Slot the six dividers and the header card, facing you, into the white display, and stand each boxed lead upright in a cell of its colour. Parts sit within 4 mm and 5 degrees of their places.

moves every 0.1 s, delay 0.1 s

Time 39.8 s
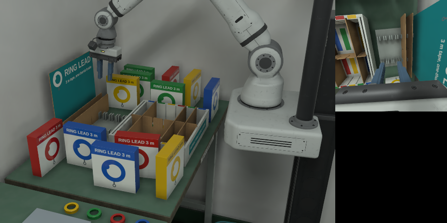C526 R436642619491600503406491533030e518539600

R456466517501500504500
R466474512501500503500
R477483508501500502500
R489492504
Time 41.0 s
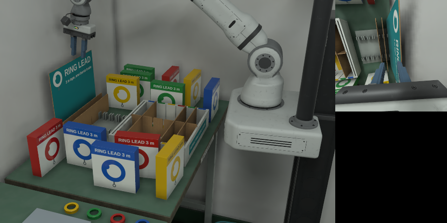C526 R413626628487599505407486533030e510548604

R486510505
R493521502
R497525501
R500522500
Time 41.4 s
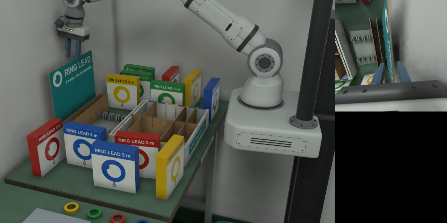C526 R408633630487599505407486533030e504556605

R501514500
R501506500
hold
R500500500
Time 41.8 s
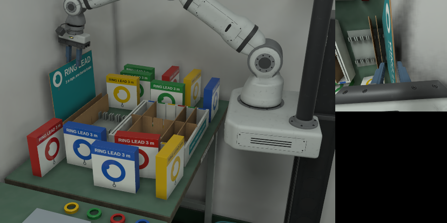C526 R408636630487599505407486533030e503556605

R500500500500500500470
hold
hold
hold
hold
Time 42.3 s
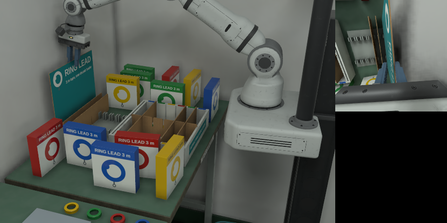C526 R408636630487599505407486533010e503556605

hold
hold
hold
hold
